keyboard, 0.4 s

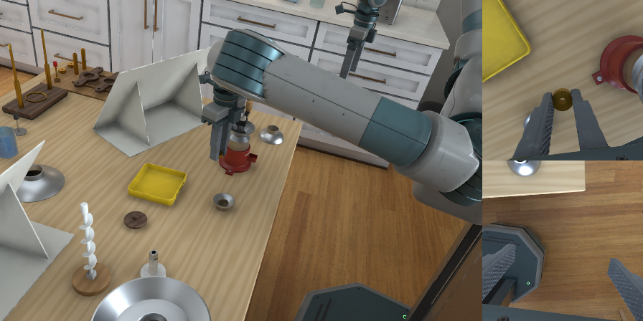R 433 533 1284, 0 100 0, 46 0 89, 128. L 34 680 956, 0 100 0, 58 0 81, 25. Base. Camera 791, 9 59 81, 99 -14 0

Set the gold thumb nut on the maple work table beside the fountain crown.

L> a5 f55 s10 e17 x25
